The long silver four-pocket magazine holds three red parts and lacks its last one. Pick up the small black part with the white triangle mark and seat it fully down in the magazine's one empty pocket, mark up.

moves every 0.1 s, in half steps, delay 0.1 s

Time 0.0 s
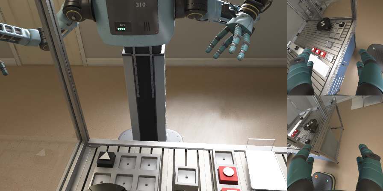C536 R348616450528558423406533490112t519434631i519566631m481566631r481434631e375622543 L555600441444565449469541586112t519566631i519434631m481434631r481566631e598608531

hold
Le496516488
Le490542470
Le484564450
L502500501e476572436
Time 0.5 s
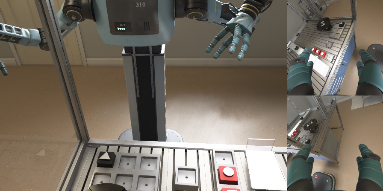C536 R348616450529558424406533490112t519434631i519566631m481566631r481434631e375622543 L555600441444565449469541586112t519566631i519434631m481434631r481566631e597614527

R502498501 Le472572430
Le466568424
Le461564420
Le457560414
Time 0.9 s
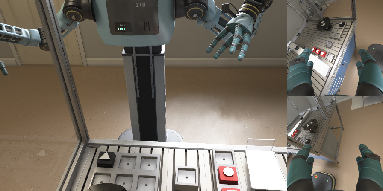C536 R349616450528558424406533490112t519434631i519566631m481566631r481434631e375622543 L555600441444565449469541586112t519566631i519434631m481434631r481566631e593623518

Lt500498500i500503500m500503500r500497500e452552410
L492502488t500488500i500512500m500512500r500488500
L482504471t500488500i500512500m500512500r500488500e497502471
L466510450t500489500i500511500m500511500r500489500e526476500
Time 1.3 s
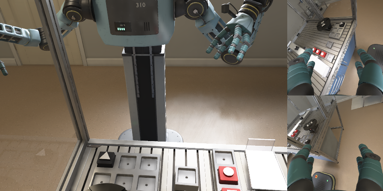C536 R348616450528558424406533490112t519434631i519566631m481566631r481434631e375622543 L555601440443565449469541586102t519559632i519440632m481440632r481560632e586633504

L455514436500498500500t500489500i500511500m500511500r500489500e537466500
L438520423501490503500t500495500i500503500m500503500r500497500e535466488
L423524417504478506500t500492501i500513501m500513501r500487501e528468473
L408528418506468511500t500496500i500504500m500504500r500496500e517476457
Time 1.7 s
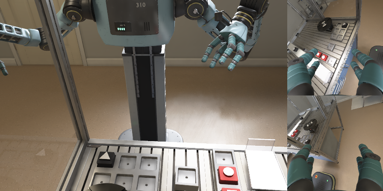C536 R349616450528558424406533490112t519434631i519566631m481566631r481434631e375622543 L546603429445566449467539586081t519548631i519450631m481450631r481550631e591628503

L400530423508464512500e514474443
L391532432507464514500t500497499i500505499m500505499r500495499e511470431
L387534443506462513500t500486499i500522498m500522498r500478498e504470420
L384538455506462513500t500501500i500500499m500500499r500500499e482486411
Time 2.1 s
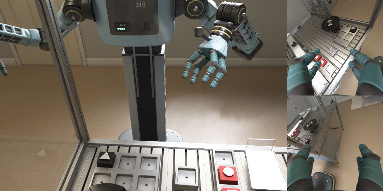C536 R348616450528558424406533490112t519434631i519566631m481566631r481434631e375622543 L529609415452566442448532579069t519543631i519457631m481457631r481543631e594622493

L383540463507462514500t500504500i500495500m500495500r500505500e448512404
L380542471507464514500
L376544476507464514500
L376548482508464512500
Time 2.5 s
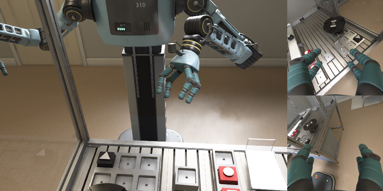C536 R348616449528558424406533490112t519434631i519566631m481566631r481434631e375622543 L507617407463566435427523565071t519544631i519457631m481457631r481543631e583625473

L375550488508464512500
L376552491508464512500
L377554494508464512500
L379558494508464512500e373526479
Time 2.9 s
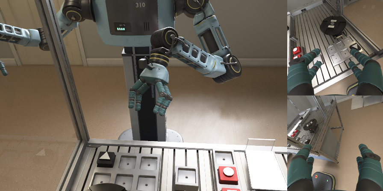C536 R348616450528558424406533490112t519434631i519566631m481566631r481434631e375622543 L489625405472568432415516551072t519544631i519456631m481456631r481544631e566630465

L381562495510464513500e377518489
L386566493510462513500e382512498
L392570491510462513500e386506505
L406568488508464512500e397502510
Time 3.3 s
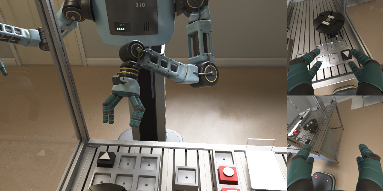C536 R348616450528558424406533490112t519434631i519566631m481566631r481434631e375622543 L469635403483571431405508531072t519544631i519456631m481456631r481544631e545634462

L422562486508466512500e409498511
L442552487506474511500e432496509
L460540488
L477526493
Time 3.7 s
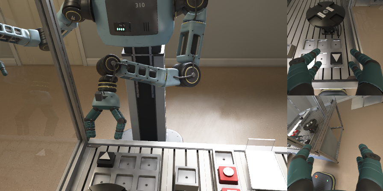C536 R348616450528558424406533490112t519434631i519566631m481566631r481434631e375622543 L456645400492573432401501513072t519544631i519456631m481456631r481544631e528633463

L491514496
hold
hold
L501500503500500500500
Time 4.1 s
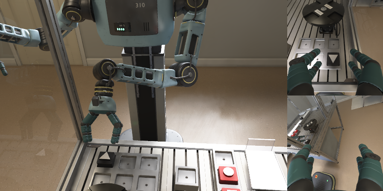C536 R348616450529558424406533490112t519434631i519566631m481566631r481434631e375622543 L454648399492573432401500512072t519544631i519456631m481456631r481544631e526633464

hold
hold
L506512491
L506526481
L508544471500498500500
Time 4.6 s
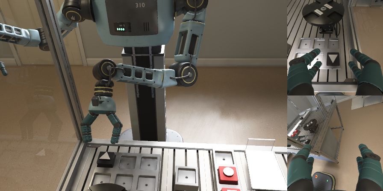C536 R348616450529558424406533490112t519434631i519566631m481566631r481434631e375622543 L454648399492573432401500512072t519544631i519456631m481456631r481544631e526633464

L506554468t500494500i500505500m500505500r500495500
L506554474t500488500i500511500m500511500r500489500
L507550483t500488500i500511500m500511500r500489500
L505538493t500488500i500511500m500511500r500489500
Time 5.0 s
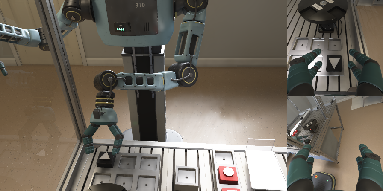C536 R348616449529558424406533490112t519434631i519566631m481566631r481434631e375622543 L455658393493573432401500511058t519536631i519462631m481462631r481538631e526634464

L503528499t500497499i500505499m500505499r500495499
L502514501t500488497i500519496m500519496r500481496
Lt500497499i500505499m500505499r500495499
Lt500488498i500517496m500519496r500481496
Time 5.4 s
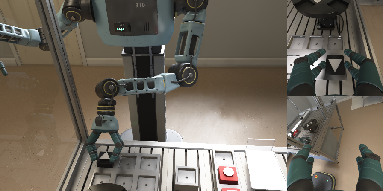C536 R348616450529558424406533490112t519434631i519566631m481566631r481434631e375622543 L455662393493573432401500511040t519528630i519471631m481469631r481531631e526634465

Lt500485496i500522492m500531490r500469490
Lt500488497i500518494m500527492r500473492
Lt500510502i500488503m500504500r500497500
Lt500515504i500480506m500505500r500496500
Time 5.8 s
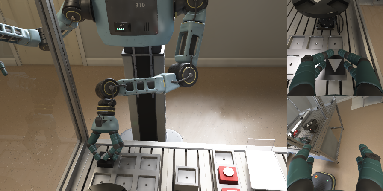C536 R348616450529558424406533490112t519434631i519566631m481566631r481434631e375622543 L455662392492573432401500511003t519512627i519493625m481470631r481530631e526634465

hold
L502496501m500507500r500494500
L502482501m500508500r500493500e501492492
L504462502m500509499r500492499e501490487
